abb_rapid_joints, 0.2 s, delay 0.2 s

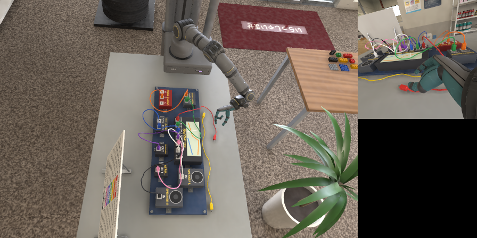R joints -27 71 31 72 92 -96 29, 520 212 76, 80 -22 -56, -25 -97 2, 15, tips 12 20 104, 13 59 105, 6 37 62. Torso joints 580. Base. Camera 1176 -144 1184, -51 10 -85, 2 99 11
MoveAbsJ [-27.2,71.2,31.4,71.8,91.6,-95.8,29.5], vmax, fine, tool0;
g_MoveTo 15.3;
Set_thumb [12.3,20.1,104.0];
Set_index [12.7,59.5,105.4];
Set_middle [5.6,36.6,61.8];
Set_torso [579.9];
Set_base [0.0,0.0,0.0];

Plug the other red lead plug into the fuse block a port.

MoveAbsJ [-27.6,74.8,31.8,69.1,93.0,-95.2,31.0], vmax, fine, tool0;
g_MoveTo 15.6;
Set_thumb [12.4,20.0,104.0];
Set_index [12.7,58.6,105.3];
Set_middle [5.6,36.9,61.1];
Set_base [0.1,0.2,0.0];
